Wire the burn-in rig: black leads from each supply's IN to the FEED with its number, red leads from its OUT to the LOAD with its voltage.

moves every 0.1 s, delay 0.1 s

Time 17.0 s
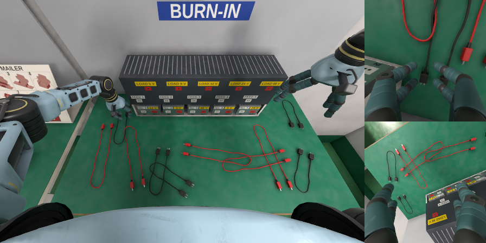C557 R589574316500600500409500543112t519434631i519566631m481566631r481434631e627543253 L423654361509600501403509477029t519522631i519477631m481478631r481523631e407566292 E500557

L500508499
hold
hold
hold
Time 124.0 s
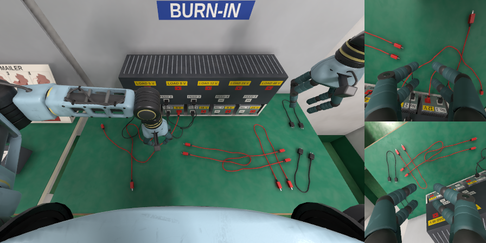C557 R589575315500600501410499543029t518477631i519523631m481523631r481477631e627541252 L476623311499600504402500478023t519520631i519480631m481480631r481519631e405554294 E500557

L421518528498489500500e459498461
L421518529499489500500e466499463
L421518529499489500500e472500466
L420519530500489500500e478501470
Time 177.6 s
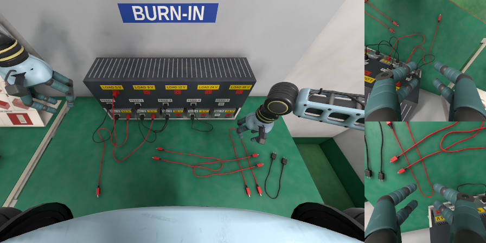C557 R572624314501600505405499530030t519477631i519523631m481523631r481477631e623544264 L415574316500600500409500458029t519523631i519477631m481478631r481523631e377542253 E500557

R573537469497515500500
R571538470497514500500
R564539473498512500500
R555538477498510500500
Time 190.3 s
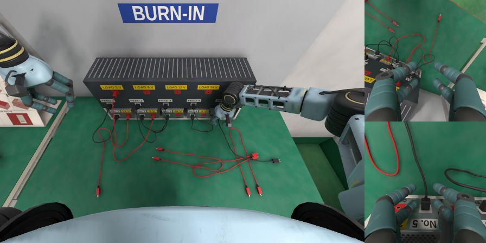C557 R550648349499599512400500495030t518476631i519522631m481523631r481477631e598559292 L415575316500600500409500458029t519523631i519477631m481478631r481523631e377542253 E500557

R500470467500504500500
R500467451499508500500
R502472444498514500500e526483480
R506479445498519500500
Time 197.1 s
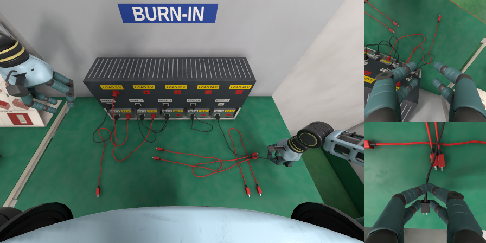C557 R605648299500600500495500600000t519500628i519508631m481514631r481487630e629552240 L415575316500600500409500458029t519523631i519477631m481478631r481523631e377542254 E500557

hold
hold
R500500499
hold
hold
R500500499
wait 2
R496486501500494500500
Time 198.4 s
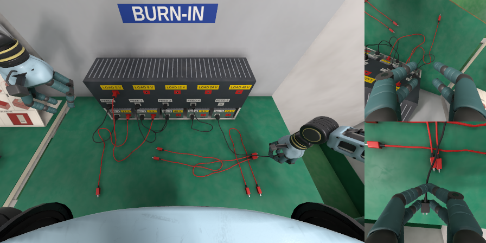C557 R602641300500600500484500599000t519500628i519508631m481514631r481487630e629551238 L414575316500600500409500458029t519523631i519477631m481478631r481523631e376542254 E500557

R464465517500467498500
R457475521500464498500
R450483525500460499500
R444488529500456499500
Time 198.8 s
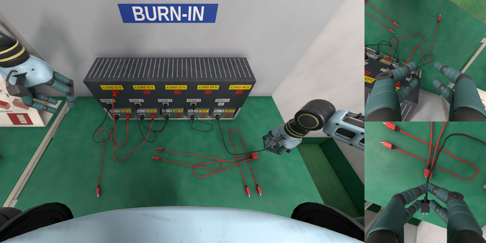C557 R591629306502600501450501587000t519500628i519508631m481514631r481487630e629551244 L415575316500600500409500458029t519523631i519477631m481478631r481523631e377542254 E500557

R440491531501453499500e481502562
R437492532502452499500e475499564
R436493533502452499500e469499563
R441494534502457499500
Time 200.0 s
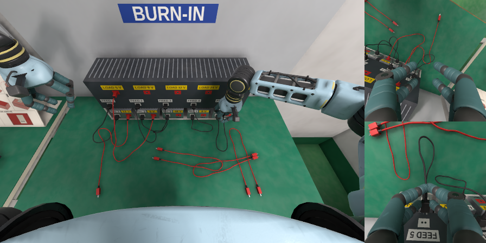C557 R550627339502600505400502496000t519500628i519508631m481514631r481487630e605554288 L415575316500600500409500458029t519523631i519477631m481478631r481523631e377542253 E500557

hold
hold
hold
R501500499
hold
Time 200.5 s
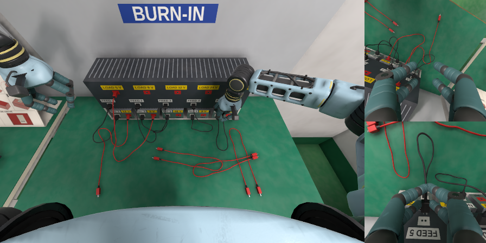C557 R550627340502600506400502497000t519500628i519508631m481514631r481487630e605554288 L415575316500600500409500458029t519523631i519477631m481478631r481523631e377542253 E500557

R502500499
hold
hold
hold
R501499503
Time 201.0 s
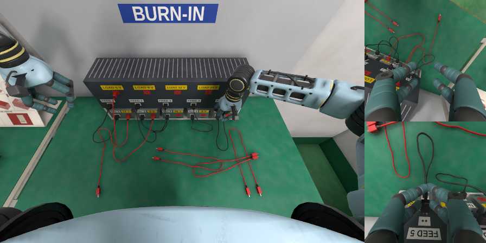C557 R550627341502600506400502497000t519500628i519508631m481514631r481487630e605554288 L415575316500600500409500458029t519523631i519477631m481478631r481523631e377542253 E500557

R502499507500499501500
R501499509
R501499510
R500499508
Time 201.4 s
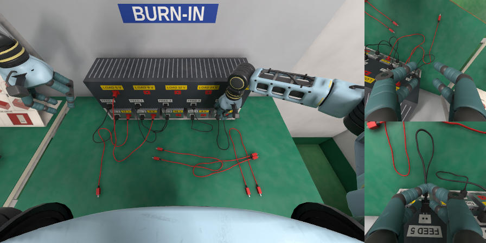C557 R550627343501600506400501496000t519500628i519508631m481514631r481487630e605554288 L415575316500600500409500458029t519523631i519477631m481478631r481523631e377542253 E500557

R501499508
R501500507
R501500507
R500499507502500500500
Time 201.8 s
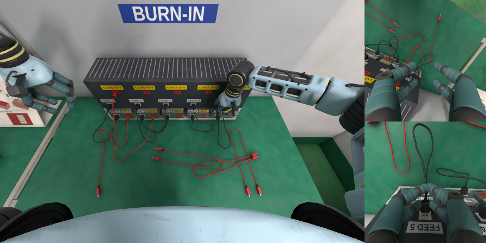C557 R550627346501600506400501496000t519500628i519508631m481514631r481487630e603555290 L415575316500600500409500458029t519523631i519477631m481478631r481523631e377542253 E500557

R500498507503500500500
R500498509504500500500
R501498512505500500500e497496503
R501499513505500500500
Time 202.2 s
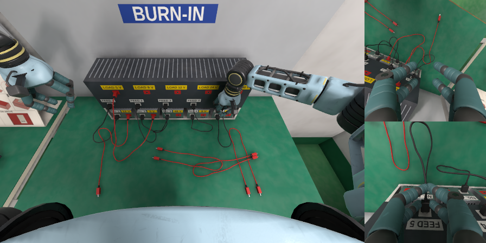C557 R550627348501600508400501496000t519500628i519508631m481514631r481487630e602555291 L415575316500600500409500458029t519523631i519477631m481478631r481523631e377542254 E500557

R501499515505500500500
hold
hold
R501499508
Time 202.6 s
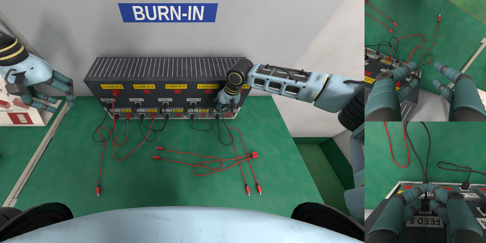C556 R550626351501599512400502496000t519500628i519508631m481514631r481487630e602553293 L415574317500600500409500458029t519523631i519477631m481478631r481523631e377542256 E500557

R501499505
R501499504
hold
hold
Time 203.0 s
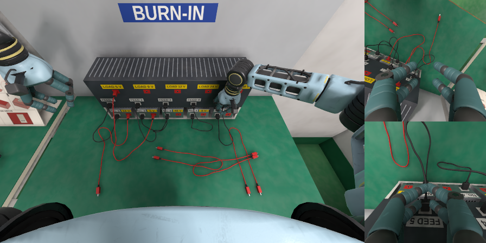C557 R550626350501599512400502496000t519500628i519508631m481514631r481487630e602553292 L415574316500600500409500458029t519523631i519477631m481478631r481523631e377542255 E500557

hold
R500499502
R500499499t500535467i500449437m500449443r500551444
R500499498t500525479i500456457m500455461r500544462
Rt500500496i500482487m500480489r500519489
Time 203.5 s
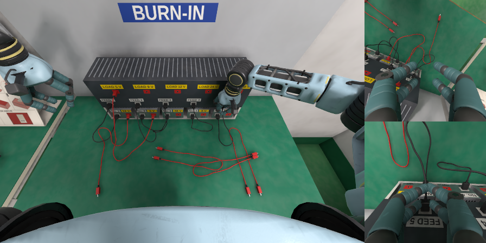C557 R550626349501599512400501496000t519500628i519508632m481514631r481487630e603553291 L415574316500600500409500458029t519523631i519477631m481478631r481523631e377542254 E500557

Rt500480502i500511499m500505500r500494500
R501499499501500500500t500478502i500516500m500509500r500491500
Rt500479503i500516502m500510501r500491501
Rt500491502
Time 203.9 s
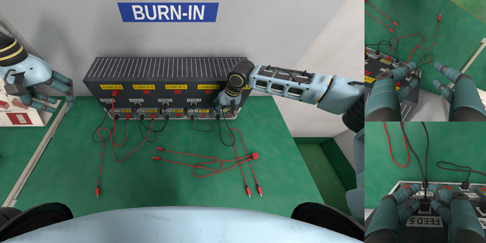C557 R550626349501599513400501496019t519481630i519516630m481519631r481480630e603553290 L415574316500600500409500458029t519523631i519477631m481478631r481523631e377542253 E500557

Rt500499500m500502500r500498500
R500498497t500502500
R500489493t500502500r500501500
R500479484
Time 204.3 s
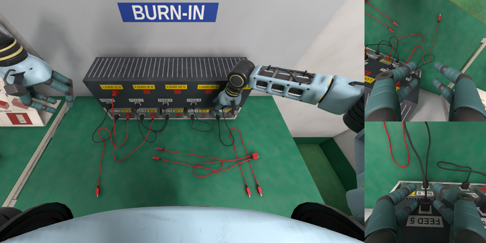C557 R550625348501599513400502496029t519477631i519522631m481523631r481477631e603553289 L415574316500600500409500458029t519523631i519477631m481478631r481523631e377542253 E500557

R499471467500495500500
R495469450499489500500t500503500i500497500m500496500r500503500
R485478440498479500500t500508498i500488497m500488497r500512497
R473489438496470500500t500503500i500498500m500497500r500503500e507495493
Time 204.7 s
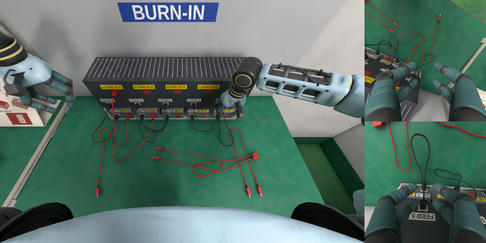C557 R549617338500599513401501489026t519479631i519521631m481521631r481479631e608550285 L415574316500600500409500458029t519523631i519477631m481478631r481523631e377542253 E500557

R457503444495460499500t500510497i500485495m500485495r500515495e490500509
R444513450494452498500t500498501i500504501m500503501r500497501e475502523
R435520456494447497500
R430522459495446497500
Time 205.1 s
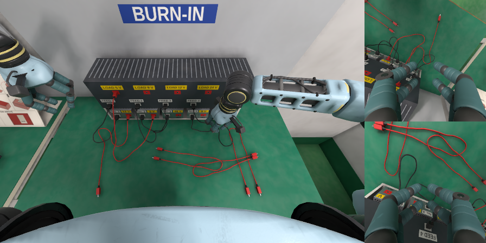C557 R535619320497600508415502447013t519484630i519514629m481513629r481487629e608550286 L415575316500600500409500458029t519523631i519477631m481478631r481523631e377542254 E500557

R428523461496447497500
R427523460496451497500m500502501
R427524461497460497500e427516527
R427525461498471498500e423517520
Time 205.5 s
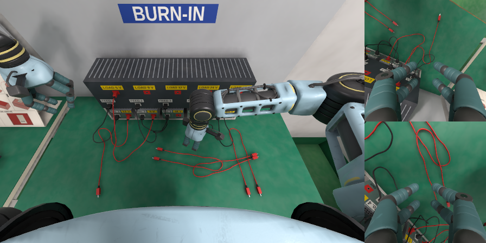C557 R512626308499600501459501409022t519481631i519519631m481519631r481481631e589554298 L415575316500600500409500458029t519523631i519477631m481478631r481523631e377542253 E500557

R431529463499483499500e426521511
R438534466e433524503
R450541472
R463547481
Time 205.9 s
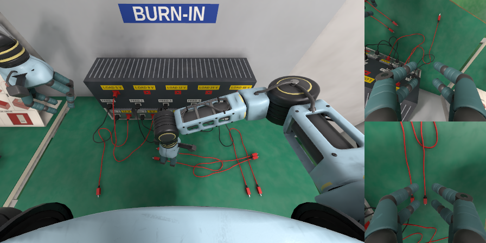C557 R490636296502600499478500402023t519481631i519519631m481520631r481481631e565560303 L415575316500600500409500458029t519523631i519477631m481478631r481523631e377542253 E500557

R476546497
R487540514501501502500
R495529533
R499518547
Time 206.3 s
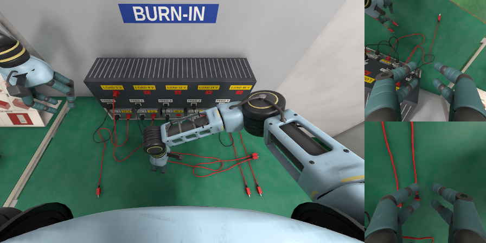C557 R481650296501600499478500402023t519481631i519520631m481520631r481481631e553569301 L415575316500600500409500458029t519523631i519477631m481478631r481523631e377542254 E500557

R501510548
R501504541
R502501526
hold
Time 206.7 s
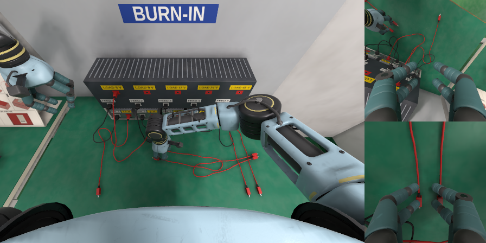C557 R481654310500600499478499403023t519481631i519519631m481520631r481481631e552571300 L415575316500600500409500458029t519523631i519477631m481478631r481523631e377542253 E500557

hold
hold
hold
R502504499
R503508499
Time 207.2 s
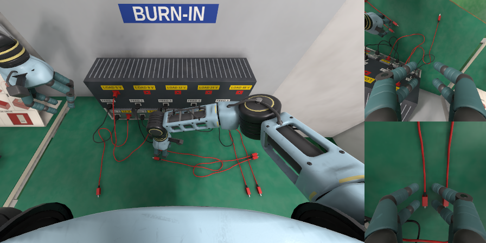C557 R481654312500600500477500403023t519481631i519520631m481520631r481481631e552571300 L415575316500600500409500458029t519523631i519477631m481478631r481523631e377542253 E500557

R503510499
R502510499
R502507499
R501504499
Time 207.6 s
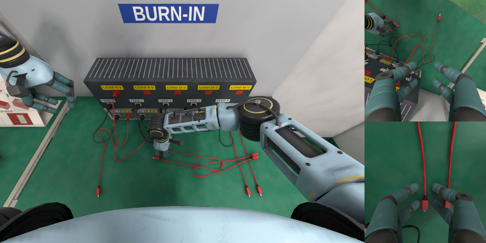C557 R482657312500600500477500403023t519481631i519520631m481520631r481481631e551573299 L415575316500600500409500458029t519523631i519477631m481478631r481523631e377542253 E500557

R501502499
hold
Rt500505500i500496500m500495500r500504500
hold
Rt500505500i500496500r500504500
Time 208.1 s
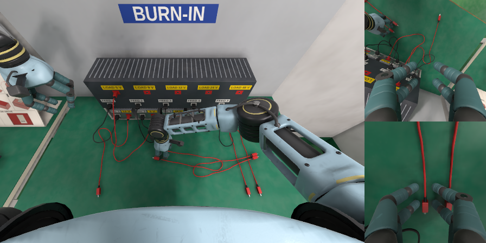C557 R482658313500600500477500403022t519481631i519519631m481519631r481482631e551573299 L415575316500600500409500458029t519523631i519477631m481478631r481523631e377542253 E500557

Rt500505500i500496501m500494500r500504501
Rt500505500i500496500m500493499r500504500
Rt500505500i500495500r500505500
Rt500505500i500495500m500493499r500506500
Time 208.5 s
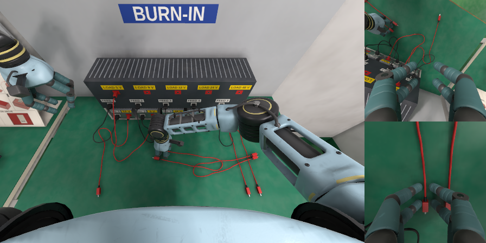C557 R482658312500600500478500403010t519488631i519514631m481517632r481486631e551573299 L415575316500600500409500458029t519523631i519477631m481478631r481523631e377542254 E500557

Rt500505500i500495500m500493499r500503500
Rt500505500i500495500m500498499r500499500
Rt500506500i500495500r500499499
Rt500506499i500494499
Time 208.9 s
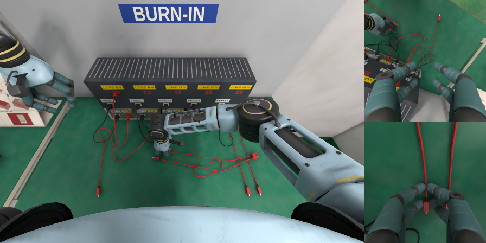C557 R482658313500600500477500403000t519494632i519509631m481515632r481488632e551573299 L415575316500600500409500458029t519523631i519477631m481478631r481523631e377542254 E500557

Ri500493499
Rt500505499i500492499
Rt500503499
Rt500512494i500484492m500487495r500513495
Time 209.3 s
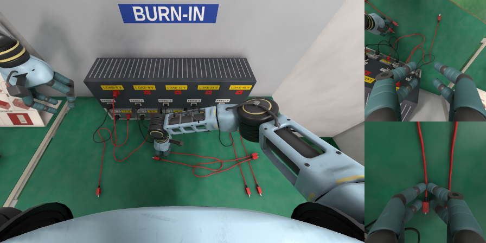C557 R482658313500600500477500403000t519495633i519509633m481515631r481487631e551573299 L415575316500600500409500458029t519523631i519477631m481478631r481523631e377542254 E500557

Rt500529480i500460469m500462475r500537475
Rt500540464i500449442m500450451r500549450
Rt500542458i500449433m500449442r500550441
R501500499t500541460i500450435
